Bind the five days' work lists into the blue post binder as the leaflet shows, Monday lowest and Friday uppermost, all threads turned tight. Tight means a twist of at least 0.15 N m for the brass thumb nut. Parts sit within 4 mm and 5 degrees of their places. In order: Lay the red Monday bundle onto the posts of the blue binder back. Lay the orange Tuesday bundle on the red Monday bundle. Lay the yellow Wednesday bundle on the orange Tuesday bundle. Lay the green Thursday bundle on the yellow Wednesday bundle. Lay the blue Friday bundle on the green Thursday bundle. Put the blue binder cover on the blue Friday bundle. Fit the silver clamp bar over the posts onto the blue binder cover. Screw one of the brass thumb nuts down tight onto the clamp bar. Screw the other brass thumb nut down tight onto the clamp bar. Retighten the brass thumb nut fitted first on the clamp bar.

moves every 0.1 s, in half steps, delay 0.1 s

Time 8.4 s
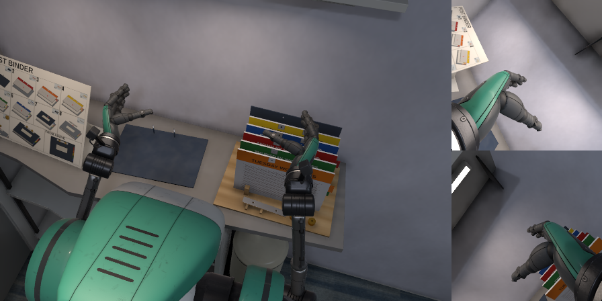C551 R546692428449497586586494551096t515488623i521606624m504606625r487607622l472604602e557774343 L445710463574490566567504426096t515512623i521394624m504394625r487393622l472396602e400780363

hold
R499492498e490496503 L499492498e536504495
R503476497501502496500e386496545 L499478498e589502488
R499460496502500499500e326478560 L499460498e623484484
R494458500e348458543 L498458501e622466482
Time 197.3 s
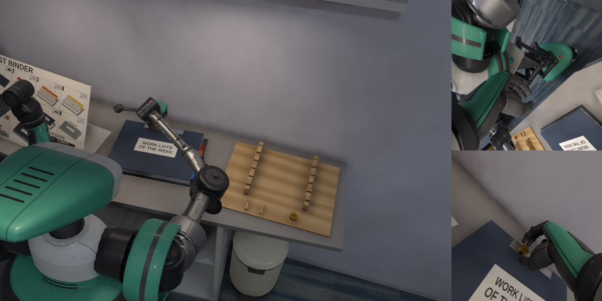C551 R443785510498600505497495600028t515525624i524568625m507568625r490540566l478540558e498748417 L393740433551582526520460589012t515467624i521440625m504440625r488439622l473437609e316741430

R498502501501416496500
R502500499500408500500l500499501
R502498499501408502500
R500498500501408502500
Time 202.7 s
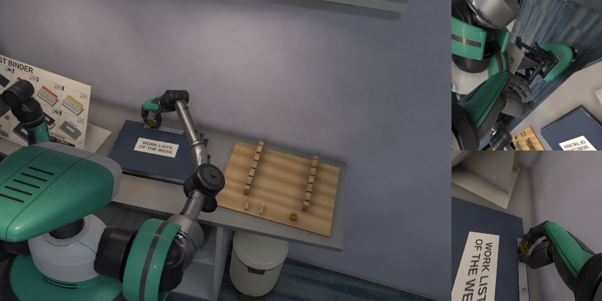C551 R443785511496600503420495560017t515530624i524562625m506561625r490540565l478539559e494747419 L393740433551582526520460589012t515467624i521440625m504440625r488439622l473437609e316741430

Rt502523492i498488496m499489495r500500497l501501497
Rt503523492i498486496r500500497l501501498
Rm500489495r500500497l500500498
Rt503524491m500488495r500500497l500500498
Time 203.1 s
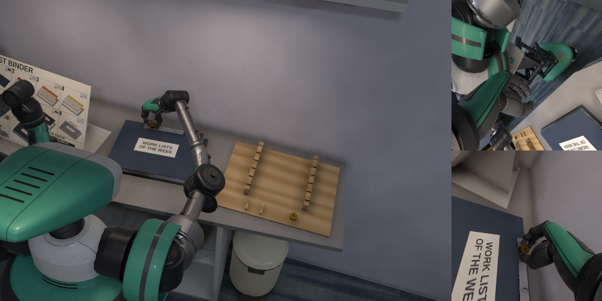C551 R443785510496600503420495560015t515531624i525561625m506560625r490540561l479540555e495747419 L393740433551582526520460589012t515467624i521440625m504440625r488439622l473437609e316741430

Rt503525490i497486495r500500497l500500498
R500498500500502500500t503526490r500501497l500501498
R499496498500514500500t503527489m500487494l500501498
R497496497499528498500i497485494l500501498
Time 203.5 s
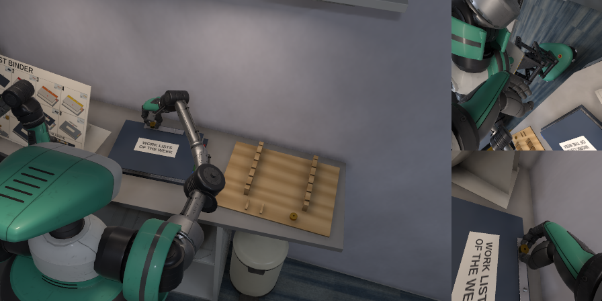C551 R443785510496600503422495562015t514531624i525561626m506560625r491541558l479541553e495747418 L393740433551582526520460589012t515467624i521440625m504440625r488439622l473437609e316741430

R497496497500538500500t504528488r499501499
R497498497502540499500t506530488i496484494m498485493r499501499l500501499
R499496496502538499500t508533486i496484494m498484492
R499496498500538500500r500501499
